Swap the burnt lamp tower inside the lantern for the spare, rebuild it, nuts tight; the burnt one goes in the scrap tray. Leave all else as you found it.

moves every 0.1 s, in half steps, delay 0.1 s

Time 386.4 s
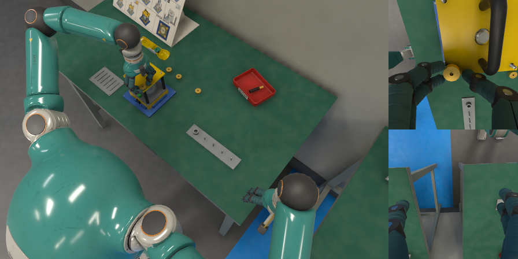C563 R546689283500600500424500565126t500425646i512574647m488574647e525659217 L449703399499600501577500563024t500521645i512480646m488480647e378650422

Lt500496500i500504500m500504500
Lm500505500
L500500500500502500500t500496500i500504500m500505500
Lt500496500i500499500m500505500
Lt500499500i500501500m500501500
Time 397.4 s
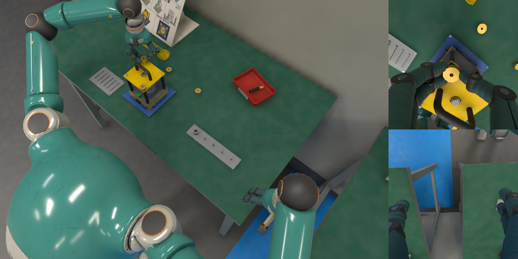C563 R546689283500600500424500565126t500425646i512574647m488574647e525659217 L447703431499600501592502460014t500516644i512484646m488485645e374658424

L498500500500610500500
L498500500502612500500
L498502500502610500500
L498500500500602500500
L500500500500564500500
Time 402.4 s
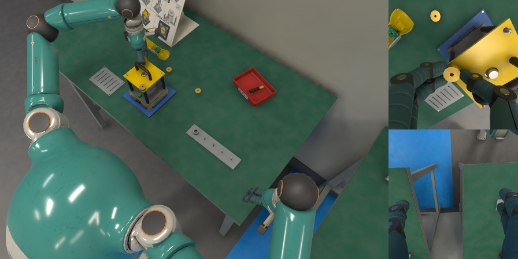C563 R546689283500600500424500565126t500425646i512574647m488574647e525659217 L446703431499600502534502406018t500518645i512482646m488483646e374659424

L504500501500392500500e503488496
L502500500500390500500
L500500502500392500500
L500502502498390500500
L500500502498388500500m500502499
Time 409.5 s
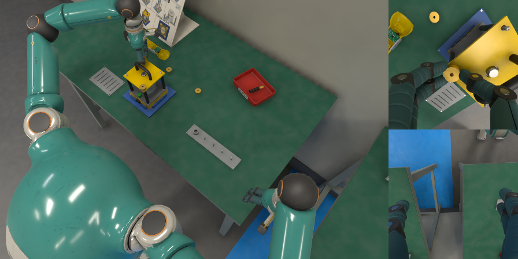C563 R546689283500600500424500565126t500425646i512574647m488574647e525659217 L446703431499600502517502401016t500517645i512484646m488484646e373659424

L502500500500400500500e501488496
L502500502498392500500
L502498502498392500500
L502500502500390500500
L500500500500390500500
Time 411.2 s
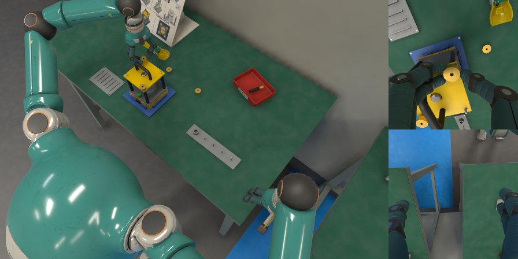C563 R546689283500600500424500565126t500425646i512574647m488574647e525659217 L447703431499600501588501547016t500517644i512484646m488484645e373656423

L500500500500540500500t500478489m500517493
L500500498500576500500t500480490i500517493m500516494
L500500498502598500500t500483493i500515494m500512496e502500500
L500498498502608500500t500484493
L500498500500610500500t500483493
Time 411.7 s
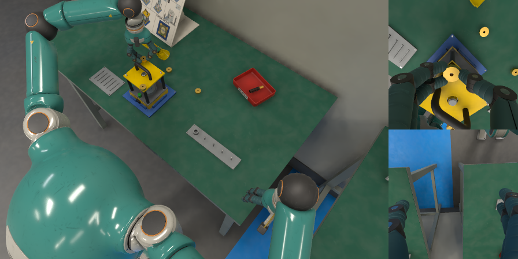C563 R546689283500600500424500565126t500425646i512574647m488574647e525659217 L447703431498600501595502470014t500516644i512484646m488485645e374657424

L500500500500610500500t500481491i500517493m500514495
L498500500500610498500t500479490i500518492m500515494e496506501
L498500500500610498500
L498500500500610500500t500480491i500517493
L498500500500602500500t500481492m500514495e500506502
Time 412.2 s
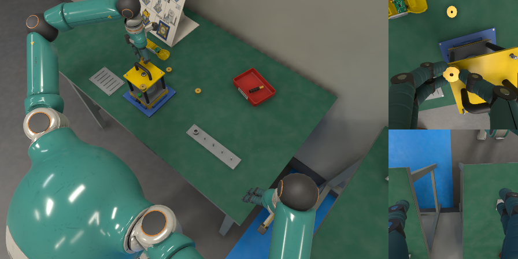C563 R546689283500600500424500565126t500425646i512574647m488574647e525659217 L446703431499600502532502405013t500515644i512484645m488485645e373659424

L500500500500564500500
L500500500500524500500t500482492i500516494m500513495
Lt500487495i500511496m500508497
Lt500490496i500509497m500507498
Lt500493497i500507498m500505498
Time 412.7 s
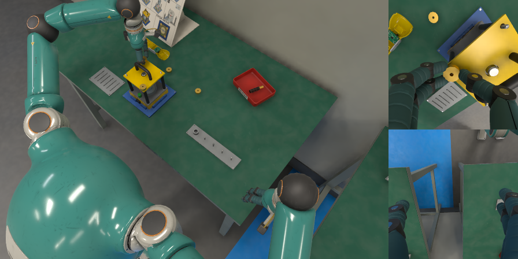C563 R546689283500600500424500565126t500425646i512574647m488574647e525659217 L446703431499600502504502400014t500516644i512484646m488485646e373660425

Lt500497499i500503499m500502499
L502500500500492500500t500501500i500500499m500499500
L502500500500460500500t500502500i500498500m500498500
L502500500500424500500
L502500500500402500500i500499500e501488496
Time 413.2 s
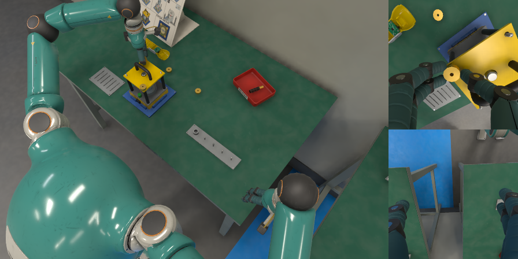C563 R546689283500600500424500565126t500425646i512574647m488574647e525659217 L446703431499600502534502406019t500519645i512482646m488482646e374659425

L502500502500394500500
L502500502500392500500
L502500500500390500500
L500500502500388500500
L500500502498390500500e499488496
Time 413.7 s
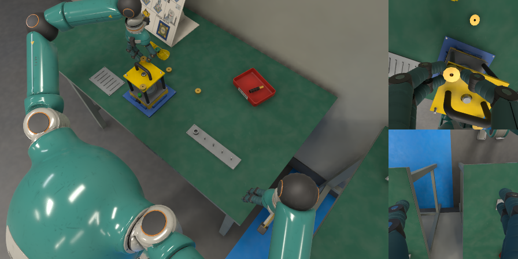C563 R546689283500600500424500565126t500425646i512574647m488574647e525659217 L447703431499600501600502490020t500519644i512481646m488482646e374658424

L500500502498390500500
L500500502500398500500
L500500502500436500500m500500499
L500500500500478500500m500500499
hold
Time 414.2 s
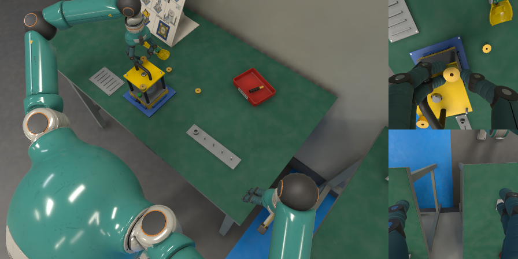C563 R546689283500600500424500565126t500425646i512574647m488574647e525659217 L447703431499600501588501548020t500519644i512481646m488482645e373656423

Lm500501500
Lt500498501i500503501m500501502
hold
Lt500501501i500499501m500498501
Lt500490496i500507497m500507497
L500500500500508500500t500481491i500514494m500515494
L500500500500542500500t500481491i500515494m500515494
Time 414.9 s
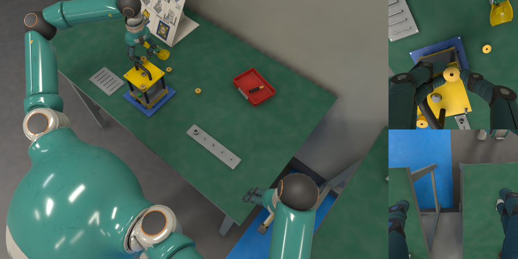C563 R546689283500600500424500565126t500425646i512574647m488574647e525659217 L447703431499600501591501542014t500515644i512484646m488484645e373656423

L500498498500576500500i500514495
L500498498502598500500t500484493i500513495m500512496e502500500
L500498498502608500500t500485494i500512496
L498498498500608500500m500511497
L498498500500610500500t500486494i500511496m500510496
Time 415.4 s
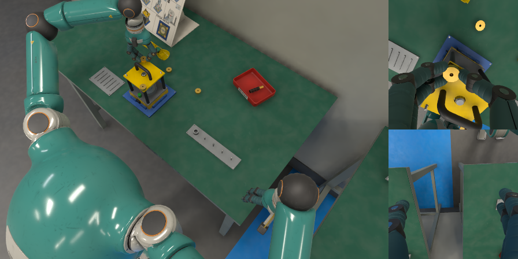C563 R546689283500600500424500565126t500425646i512574647m488574647e525659217 L447703431498600501587502451013t500515644i512485646m488485646e374658424

L498498500500610500500t500487495m500509497e498506502
L498498500500610500500t500488495i500509497m500508497
L498498500500608498500t500490496i500508497m500507497
L498500500500602498500t500491496i500507498m500506498e496500499
L500500500500564500500t500491497i500506498
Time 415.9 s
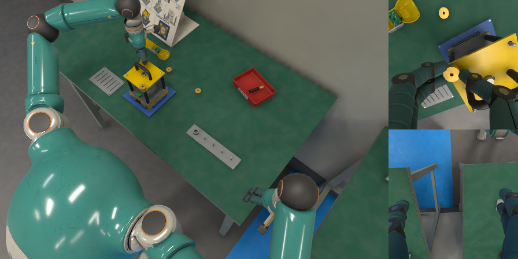C563 R546689283500600500424500565126t500425646i512574647m488574647e525659217 L446703431499600502508502400014t500516645i512485646m488484646e373659424

L500498500t500491497m500505498
L500498500500504500500
Lt500492497i500506498
Li500505498m500505499
Lt500494498i500504499m500503499
Lt500498500i500501500m500501500
L500500500500492500500t500501500i500499500m500499500
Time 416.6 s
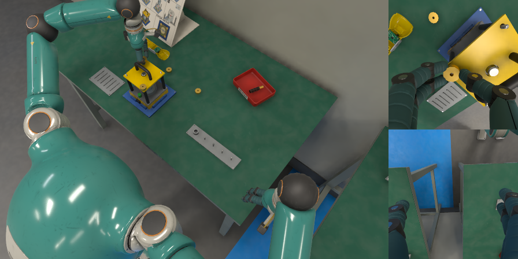C563 R546689283500600500424500565126t500425646i512574647m488574647e525659217 L446703431499600502504502400015t500516645i512484646m488484646e373659424

L502500500500458500500t500502500i500498500m500498500
L502500500500422500500t500503500i500497500m500497500
L502500500500402500500
L502500502500396500500m500499500
L502500502498392500500e501488496
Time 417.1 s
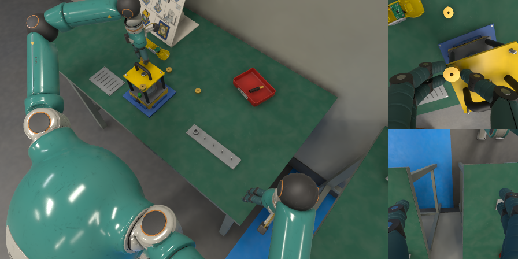C563 R546689283500600500424500565126t500425646i512574647m488574647e525659217 L447703431499600502560502420022t500520646i512481647m488481646e374659424

L500500502498388500500t500501500i500499500
L500500502500390500500
L500502502500390502500t500501500m500499500
L500500502498390500500t500501500
L500500500500398500500e499488496
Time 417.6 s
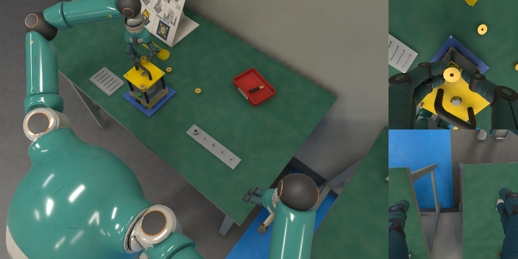C563 R546689283500600500424500565126t500425646i512574647m488574647e525659217 L447703431499600501598501521024t500521646i512480647m488480646e374657424

L500500500500436500500
hold
hold
hold
Lt500496500i500504500m500504500
Lt500496499i500503499m500503500
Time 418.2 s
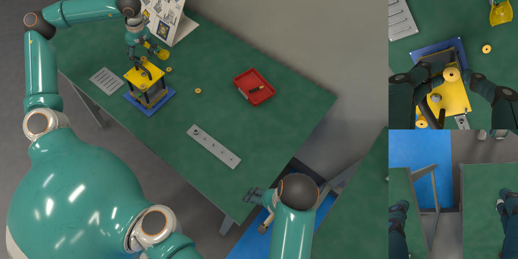C563 R546689283500600500424500565126t500425646i512574647m488574647e525659217 L447703432499600501588501548024t500521646i512480647m488480646e373655423

Lt500486495i500511496m500510497
L500500500500508500500t500497499i500503499m500502499
L500500500500542500500t500490496i500509497m500507497
L500498500500576500500t500483493i500514495m500513496
L500498498502598500500t500479490i500517493m500515494
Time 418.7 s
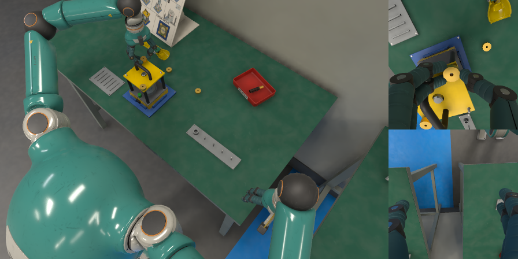C563 R546689283500600500424500565126t500425646i512574647m488574647e525659217 L447703431499600501596501528016t500517645i512483646m488484645e374656424

L500498498502606500500t500480491i500516494
L498498498500610500500t500482492i500514495m500513495e500500500
L498498500500610500500t500484493i500513496m500512496
L498498500500608500500t500486494i500511496m500510496
L498498500500608500500t500487495m500509497
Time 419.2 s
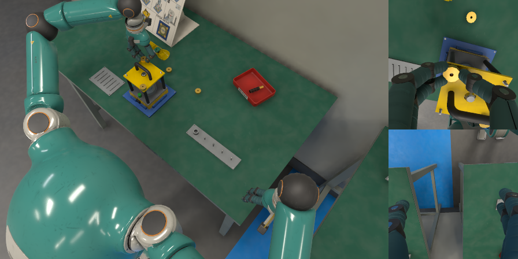C563 R546689283500600500424500565126t500425646i512574647m488574647e525659217 L447703431498600501568502427013t500516645i512485646m488485646e374658424

L498500500500610500500t500488495i500509497m500508497
L498500500500604498500t500489496i500508497m500507498e496500499
L498500500500564500500t500490496i500507498m500506498
Lt500491497
Li500506498m500505498
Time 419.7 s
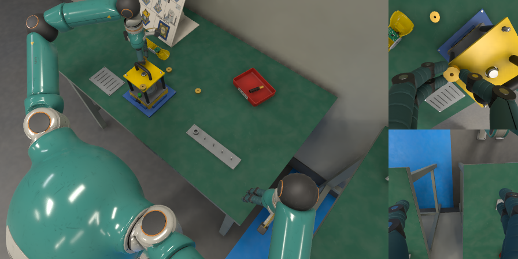C563 R546689283500600500424500565126t500425646i512574647m488574647e525659217 L446703431499600502505502400014t500516645i512484646m488485646e373659424

Lt500492497
Lt500494498i500504499m500503499
Lt500498500i500502500m500501500
L500500500500494500500t500501500i500499500m500499500
L500500502500460500500t500502500i500498500m500498500
L500500500500422500500t500503500i500497500m500497500
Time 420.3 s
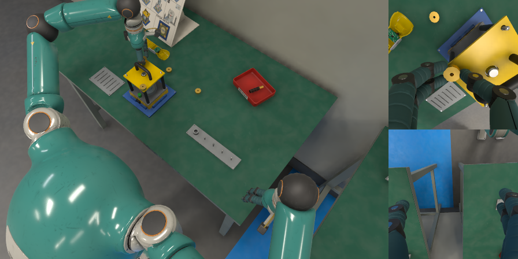C563 R546689283500600500424500565126t500425646i512574647m488574647e525659217 L446703431499600502517502402018t500518646i512483647m488483646e373659424

L502500500500402500500
L502500502500394500500
L502500502500392500500i500499500e501488496
L502500500500390500500t500501500i500499500m500499500
L500500500500390500500
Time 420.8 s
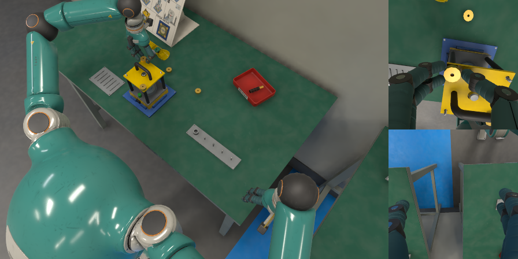C563 R546689283500600500424500565126t500425646i512574647m488574647e525659217 L447703431498600501595502470023t500521646i512480647m488481646e374657424

L500500502498390500500i500499500
L500500502498390500500
L500500502500398500500e499488496
L500500502500436500500
L500500500500476500500
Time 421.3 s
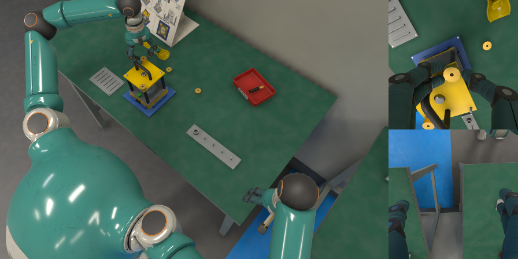C563 R546689283500600500424500565126t500425646i512574647m488574647e525658217 L447703432499600501589501547024t500521646i512480647m488480646e373655423

hold
hold
Lt500496500i500504500m500503501
L500498500500502500500t500496499i500504499m500502500
Lt500486495i500511496m500510497
L500500500500508500500t500496499i500504499m500504499
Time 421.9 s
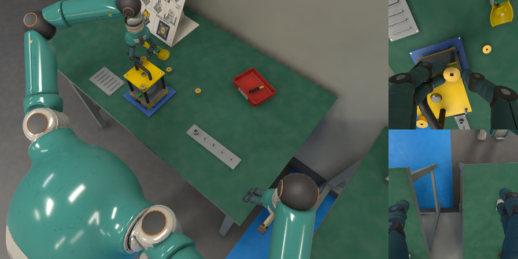C563 R546689283500600500424500565126t500425646i512574647m488574647e525658217 L446703432499600501588501548019t500518645i512483646m488482647e373655423

L500500500500540500500t500491497i500506498m500508498
L500498498500576500500t500486495i500510497m500511496
L500500498502598500500t500485494m500512496
L500500498502606500500t500486495
L498500498500610500500t500488495m500510496e498500500
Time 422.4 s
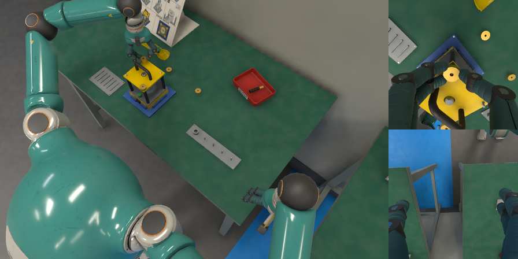C563 R546689283500600500424500565126t500425646i512574647m488574647e525658217 L447703431498600501599502490014t500516645i512485646m488484646e374658424

L498500498500610500500t500489496i500508498m500509497
L498500500500610500500t500491497i500507498m500508498
L498500500500610500500t500492497i500506498m500507498
L498500500500610500500t500493497i500505498m500506498
L498500500500604500500t500495498i500503499m500505499e496506501
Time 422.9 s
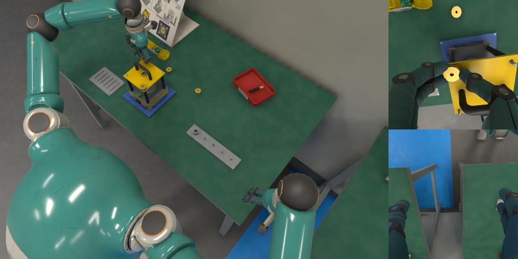C563 R546689283500600500424500565126t500425646i512574647m488574647e525659217 L446703431499600502542502409015t500516645i512485646m488483646e374659425

L498500500500564500500t500496498i500502499m500504499
L498500500500522500500m500503499
hold
L500500500t500494498i500504499m500505498
Lm500504498
Lt500498500i500501500m500501500
L500500500500494500500t500501500i500499500m500499500
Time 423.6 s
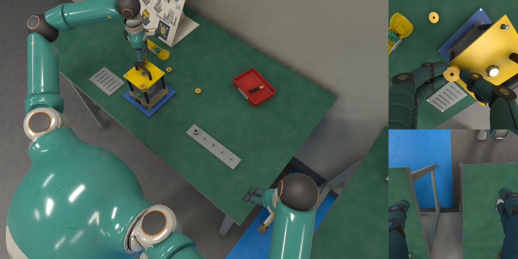C563 R546689283500600500424500565126t500425646i512574647m488574647e525658217 L446703431499600502505502400016t500517645i512484646m488483646e373660425

L500500500500460500500t500502500i500497500m500498500
L500500500500422500500t500503500i500497500m500497500
L502500500500402500500e501488496
L502500502500394500500
L502498502500390500500
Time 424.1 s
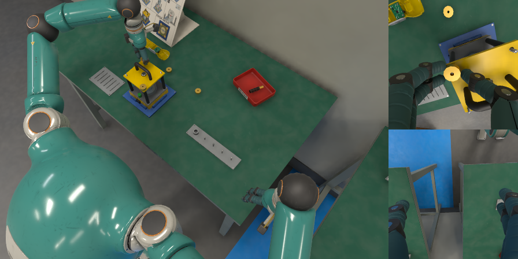C563 R546690283500600500424500565126t500425646i512574647m488574647e525659217 L446703431498600502560502420022t500520645i512481646m488480647e374658424

L502500502498390500500i500499500
L502500502500390500500t500501500
L500500502500390500500i500499500e499488496
L500500500500390500500i500499500
L500500502500398500500
